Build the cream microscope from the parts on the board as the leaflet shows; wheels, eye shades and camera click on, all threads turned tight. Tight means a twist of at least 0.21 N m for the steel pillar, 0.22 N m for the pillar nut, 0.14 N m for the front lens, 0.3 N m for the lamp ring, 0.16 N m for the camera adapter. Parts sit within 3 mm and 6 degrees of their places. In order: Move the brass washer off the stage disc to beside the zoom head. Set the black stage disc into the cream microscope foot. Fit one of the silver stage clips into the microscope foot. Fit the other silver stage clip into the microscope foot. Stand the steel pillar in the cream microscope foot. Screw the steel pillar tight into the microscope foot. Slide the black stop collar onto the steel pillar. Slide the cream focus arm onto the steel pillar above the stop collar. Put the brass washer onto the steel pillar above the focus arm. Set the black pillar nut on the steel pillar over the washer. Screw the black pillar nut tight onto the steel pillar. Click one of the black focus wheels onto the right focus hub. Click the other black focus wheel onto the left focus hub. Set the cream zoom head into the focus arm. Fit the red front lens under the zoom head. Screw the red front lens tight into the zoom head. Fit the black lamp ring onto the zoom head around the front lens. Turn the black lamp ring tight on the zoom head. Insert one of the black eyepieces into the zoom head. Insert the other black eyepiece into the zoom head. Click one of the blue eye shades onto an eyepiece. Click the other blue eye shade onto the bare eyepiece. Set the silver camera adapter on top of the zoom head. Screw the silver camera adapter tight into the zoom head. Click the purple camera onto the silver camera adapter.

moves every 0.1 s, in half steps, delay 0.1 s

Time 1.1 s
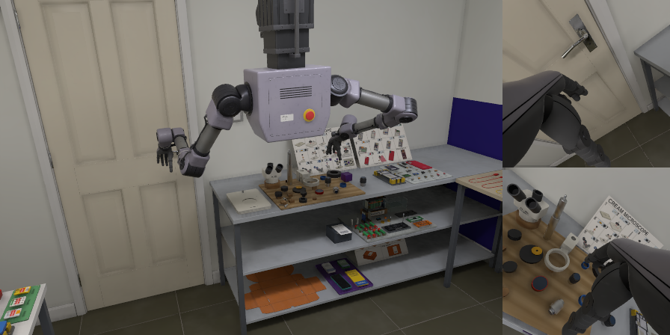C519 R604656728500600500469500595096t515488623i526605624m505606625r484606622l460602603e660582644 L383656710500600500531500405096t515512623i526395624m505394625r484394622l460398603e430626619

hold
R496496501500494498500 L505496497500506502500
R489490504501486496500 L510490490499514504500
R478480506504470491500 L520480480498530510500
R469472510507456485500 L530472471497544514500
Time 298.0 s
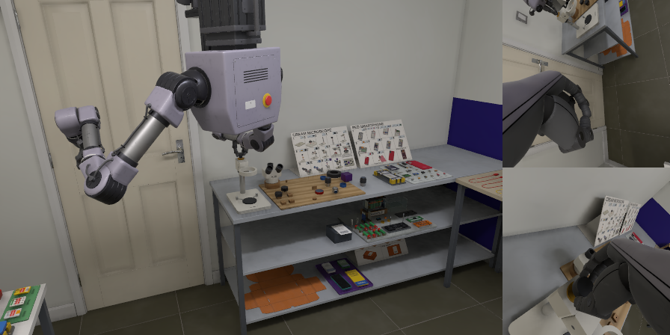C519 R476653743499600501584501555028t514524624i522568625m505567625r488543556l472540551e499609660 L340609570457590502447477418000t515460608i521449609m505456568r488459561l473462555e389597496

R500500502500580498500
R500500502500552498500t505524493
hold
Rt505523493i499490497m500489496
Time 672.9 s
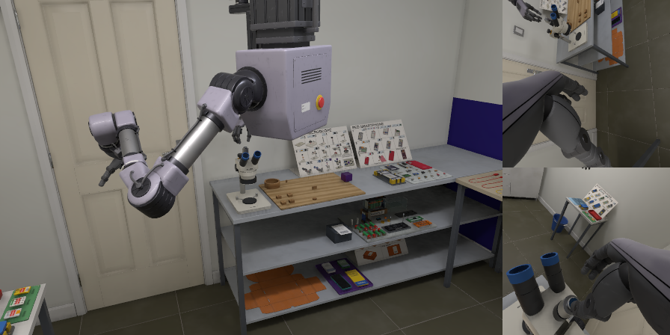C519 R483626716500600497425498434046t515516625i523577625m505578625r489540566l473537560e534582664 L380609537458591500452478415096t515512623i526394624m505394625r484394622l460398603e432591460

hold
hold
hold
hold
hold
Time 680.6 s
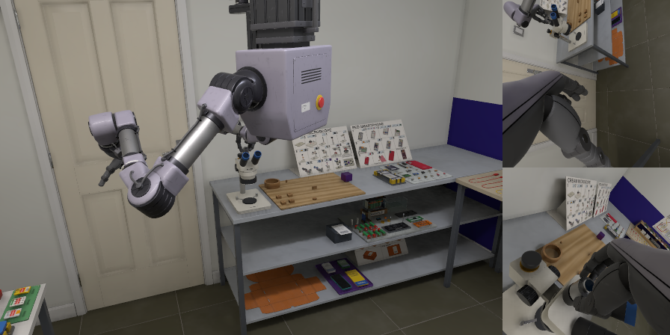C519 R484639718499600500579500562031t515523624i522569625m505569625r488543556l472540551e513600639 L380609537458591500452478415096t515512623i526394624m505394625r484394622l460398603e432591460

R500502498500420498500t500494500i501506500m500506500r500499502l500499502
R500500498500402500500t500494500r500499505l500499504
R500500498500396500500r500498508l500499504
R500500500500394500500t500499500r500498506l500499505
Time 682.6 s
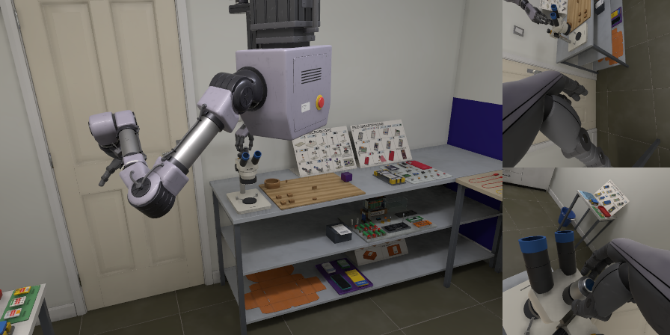C519 R484639717499600500428500431042t515518624i523575625m505575625r489540566l473538560e530582663 L380609537458591500452477415096t515512623i526394624m505394625r484394622l460398603e432591460

hold
R498500498t500501500
R498498498500502498500t500504500i500497500m500497500
R500498498500504498500t500505500i499493500m500496500
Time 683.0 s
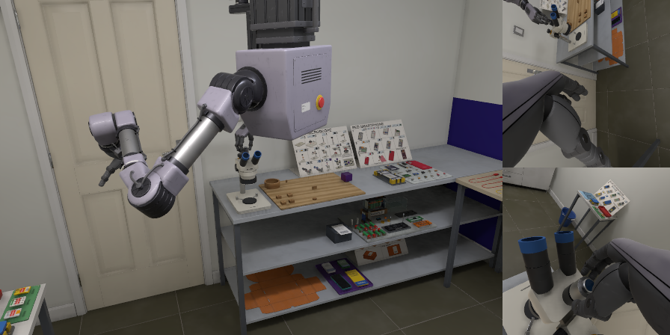C519 R484639717500600500428500431041t515519624i523575625m505575625r489540566l473538560e530582663 L380609537458591500452478415096t515512623i526394624m505394625r484394622l460398603e432591460

R500500500500504500500t500505500i499491500m500496500
R500502500500508500500t500504500i500496500m500496500
R500500500500516500500t500504500i500497500m500496500
R500500500500536500500t500499500i500501500m500496500
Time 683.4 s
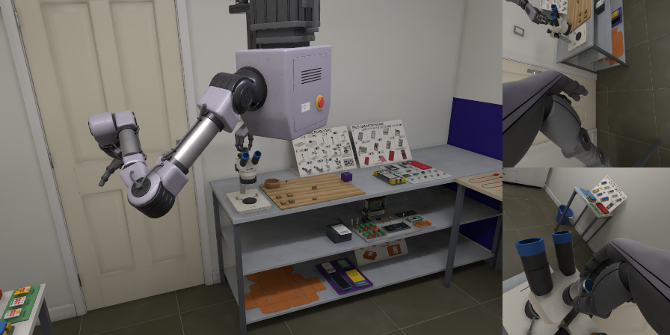C519 R484639717501600500423501437030t515524625i522568625m505569625r489540566l473538560e533585662 L380609537458591500452478415096t515512623i526394624m505394625r484394622l460398603e432591460

R500500500500560500500t501507498i500497499m500498499
R500502500500584500500t502523493i499489497m500491497r500500498l500500498
R498502500502598502500t504536486i499482494m500485493r500500497
R498500500502606502500t504536486i498481494m500483493l500500497
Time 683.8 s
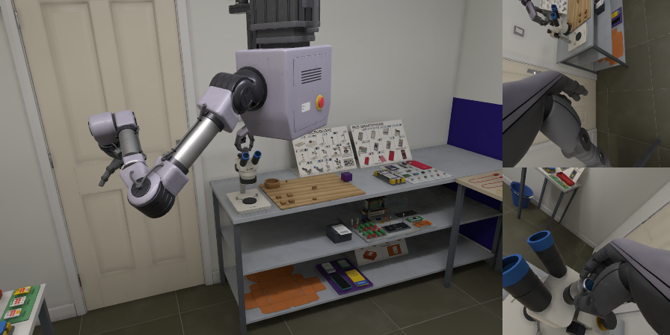C519 R484639717502600500401502490026t515527624i522567625m505568625r489540564l473538558e552596655 L380609537458591500452478415096t515512623i526394624m505394625r484394622l460398603e432591460

R498500502502606502500m500483493r500500497
R498500502502606502500t504533487r500500497l500500498
R498500502502606502500t504530488i499484495m500485494l500500498
R499500504502606500500t504526491i499487496m500488496r500500497l500500498
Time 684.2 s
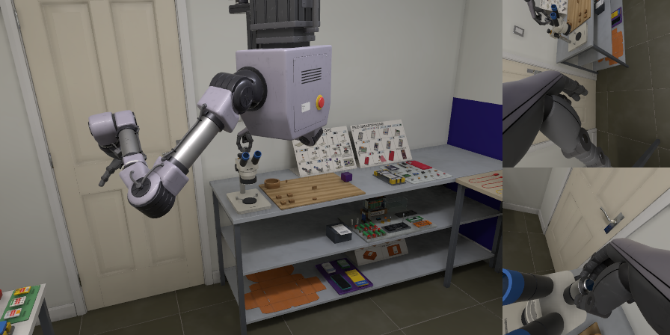C519 R484639717500600499424501565025t514527624i522566625m505568625r489540561l473538556e557606644 L380609537458591500452478415096t515512623i526394624m505394625r484394622l460398603e432591460

R499500504502606498500t504522493i499489497m500490496l500500498
R499500504502606498500t503519495i499490498m500490497r500501497l500501498
R500500500500496500500t502518495m500491497l500501498
Rr500501498l500501498
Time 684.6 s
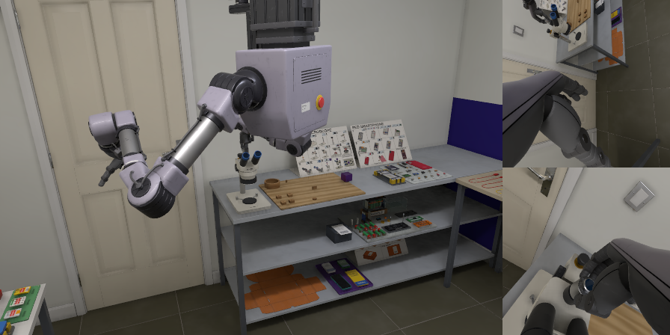C519 R483639717499600499462501593026t515526624i522567625m505568625r488541557l473538553e547611637 L380608537457590500452477415096t515512623i526394624m505394625r484394622l460398603e432591460

Rr500501499l500501498
Rr500501499
hold
Rt501517495i499492497m500492497r500501499l500501499
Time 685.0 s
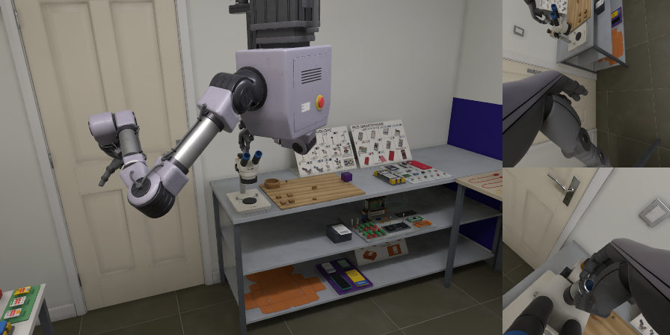C519 R484639717500600499453500588026t515526624i522566625m505568625r488542556l472539551e550610638 L380609537458591500452478415096t515512623i526394624m505394625r484394622l460398603e432591460

R498500502500502500500t501511497i500494498m500495498
R498500502502508498500
R498500502502522498500t501514497i500493499m500494498
R498500502500542500500t502521495i499491498m500491497
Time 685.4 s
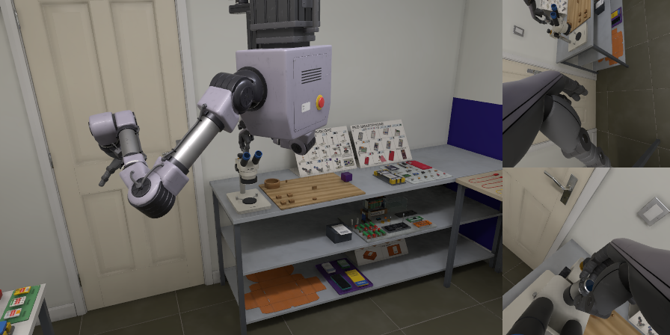C519 R484639717500600500460500592027t514525624i522566625m505568625r488543555l472540550e547611637 L380609537458591500452478415096t515512623i526394624m505394625r484394622l460398603e432591460

R500500502500564500500t503525492i499489497m500489496
R499500504500582500500t504525492i499489496
R499500504500592498500t504523493
R500500502500594498500t504521494i499491497m500490497
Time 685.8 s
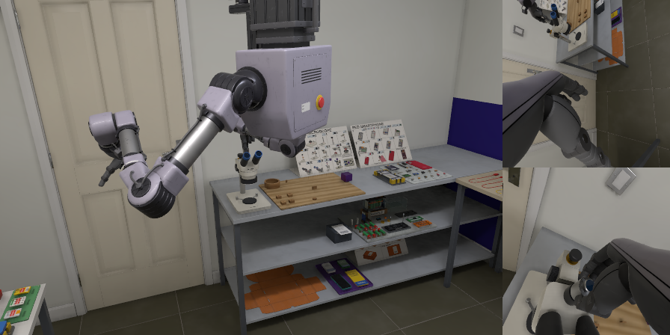C519 R483639718499600499516501599026t514526624i522566625m505568625r488543555l472540550e532610633 L380609537457591500452477415096t515512623i526394624m505394625r484394622l460398603e432591460

R500500502500592498500t504520494
R502500502500594498500m500491497
R500500500500588498500t503519495
R500500500500576498500
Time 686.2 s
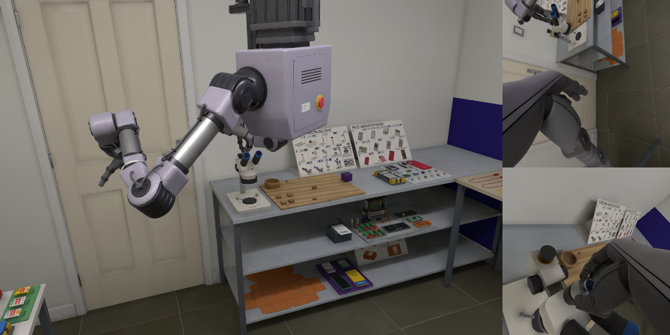C519 R484639718499600500574501567026t515526624i522566625m505568625r488543555l472540550e516602637 L380609537457590500452477415096t515512623i526394624m505394625r484394622l460398603e432591460

R500500500500552498500
R500500498
hold
Rt502512497i500494499m500493498
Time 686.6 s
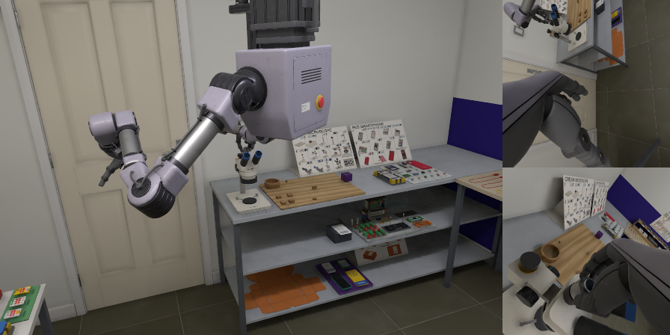C519 R484639718500600501587500548026t515526624i522567625m505568625r488543555l472540550e510597640 L380609537458591500452478415096t515512623i526394624m505394625r484394622l460398603e432591460

Rt502514496i499492498
Rt501509498i500495499m500495498
R500500500500498500500t500502500i500499500m500499500
R500500500500496500500t500499500i500500499m500500499
R500500498500496500500m500501500
